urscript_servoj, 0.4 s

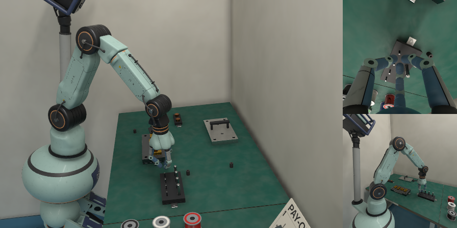R joints 31 15 113 9 43 -32, 354 -218 77, 0 1 -100, 100 -7 -1, 9, tips 0 -14 146, 11 6 146, -10 6 145. Torso joints 188. Base. Camera 369 -1341 817, 2 91 -42, 100 -6 -7
servoj([0.5389, 0.2655, 1.9758, 0.1485, 0.7549, -0.5662])
rq_move(238)
set_thumb([0.000, -0.014, 0.146])
set_index([0.011, 0.006, 0.146])
set_middle([-0.010, 0.006, 0.145])
set_torso([0.188])
set_base([0.000, 0.000, 0.0000])

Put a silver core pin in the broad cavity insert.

servoj([0.5361, 0.2970, 1.9908, 0.1542, 0.7077, -0.5727])
rq_move(228)
set_thumb([0.000, -0.016, 0.147])
set_index([0.014, 0.008, 0.147])
set_middle([-0.013, 0.008, 0.146])
